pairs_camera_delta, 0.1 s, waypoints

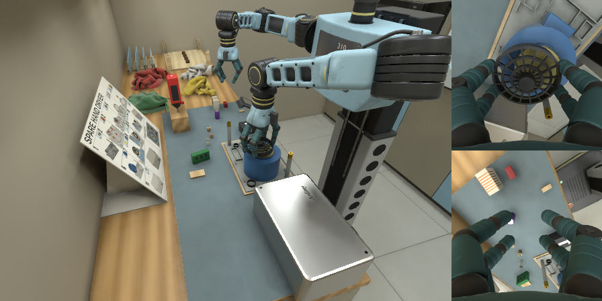R 14 -308 1037, 4 79 62, 97 13 -22, 34, tips 19 -25 130, 19 25 131, -19 25 131, -19 -25 131. L 103 -19 741, 2 79 61, 70 -45 56, 72, tips 19 44 131, 19 -44 131, -19 -44 131, -19 44 131. Base. Camera 1440, -3 -79 -62

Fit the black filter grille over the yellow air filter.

R: position x=-1 y=+0 z=+0 rotation rx=-0.7 ry=+0.0 rz=+0.1 grip=-1 thumb thumb_x=+0 thumb_y=+0 thumb_z=+0 index index_x=+0 index_y=+0 index_z=+0 middle middle_x=+0 middle_y=-1 middle_z=+0 ring ring_x=+0 ring_y=+0 ring_z=+0 | L: position x=+10 y=+0 z=+15 rotation rx=+0.4 ry=+0.3 rz=-0.5 grip=-14 thumb thumb_x=+0 thumb_y=-12 thumb_z=+0 index index_x=+0 index_y=+21 index_z=-1 middle middle_x=+0 middle_y=+20 middle_z=-1 ring ring_x=+0 ring_y=-18 ring_z=-1 | base forward=+0 left=-1 turn_left=+0.0
